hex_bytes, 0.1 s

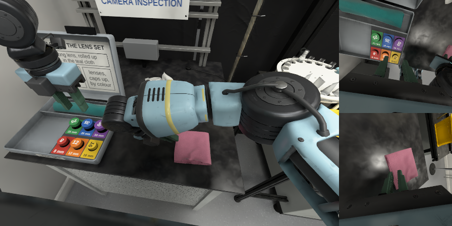R 11 421 242, 63 77 12, 77 -61 -17, 13. L -261 284 266, 1 100 1, 99 0 -14, 38. Base. Head 8 50. Camera 468, 0 77 64, 100 0 0

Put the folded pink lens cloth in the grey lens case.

81083C7CC8537F380BE2780180C7FE800800800A74800800800800800
